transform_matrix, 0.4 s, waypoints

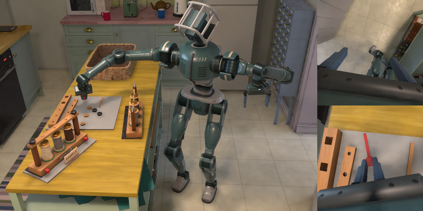R 416 -666 57, -35 -36 -86, -72 69 0, 15. L 288 441 219, 0 1 -100, 48 -87 -1, 110. Base. Camera 1911 735 1179, -75 -41 -52, -47 88 -3
right matrix: -0.601 -0.720 -0.346 0.416 -0.622 0.694 -0.363 -0.666 0.502 -0.003 -0.865 0.057; gripper: 0.015
left matrix: 0.875 0.485 0.003 0.288 0.485 -0.875 0.011 0.441 0.008 -0.008 -1.000 0.219; gripper: 0.110
base: 0.000 0.000 0.000

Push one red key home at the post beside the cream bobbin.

right matrix: -0.352 -0.911 -0.216 0.450 -0.778 0.413 -0.474 -0.550 0.521 0.002 -0.854 0.137; gripper: 0.008
left matrix: 0.875 0.485 0.003 0.289 0.485 -0.875 0.011 0.441 0.008 -0.008 -1.000 0.219
